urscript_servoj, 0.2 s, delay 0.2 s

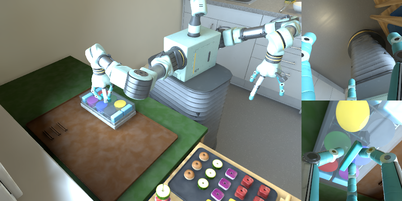R joints 116 52 56 126 35 110 41, -60 -536 868, 0 0 -100, 17 -98 0, 33, tips 0 -27 146, 20 13 146, -20 12 146. L joints 115 11 -89 88 -106 119 -51, 452 -11 946, 0 0 -100, 0 -100 0, 142, tips 0 82 147, 71 -41 147, -71 -41 147. Torso joints 162. Base. Camera 756 -896 1547, -60 48 -63, 64 77 -2
servoj([2.0270, 0.9115, 0.9814, 2.2040, 0.6033, 1.9276, 0.7136]) # right
rq_move(195) # right
set_thumb([0.000, -0.027, 0.146]) # right
set_index([0.020, 0.013, 0.146]) # right
set_middle([-0.020, 0.012, 0.146]) # right
servoj([2.0039, 0.1882, -1.5483, 1.5421, -1.8490, 2.0723, -0.8892]) # left
rq_move(0) # left
set_thumb([0.000, 0.082, 0.147]) # left
set_index([0.071, -0.041, 0.147]) # left
set_middle([-0.071, -0.041, 0.147]) # left
set_torso([0.162])
set_base([0.000, 0.000, 0.0000])

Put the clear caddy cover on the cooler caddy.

servoj([2.0256, 0.9121, 0.9855, 2.2077, 0.6083, 1.9255, 0.7117]) # right
rq_move(250) # right
set_thumb([0.000, -0.015, 0.142]) # right
set_index([0.005, 0.004, 0.139]) # right
set_middle([-0.005, 0.003, 0.139]) # right
set_base([0.000, 0.000, 0.0001])
